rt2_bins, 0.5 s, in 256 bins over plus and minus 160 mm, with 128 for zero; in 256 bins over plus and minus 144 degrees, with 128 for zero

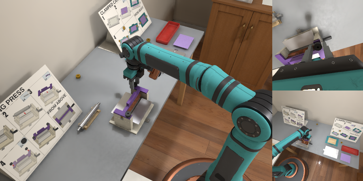R 560 -199 930, 0 -1 -100, -14 -99 1, 34. Camera 176 519 1795, 31 -59 -75, -89 -46 -1

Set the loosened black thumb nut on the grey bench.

0 128 128 128 128 128 129 255
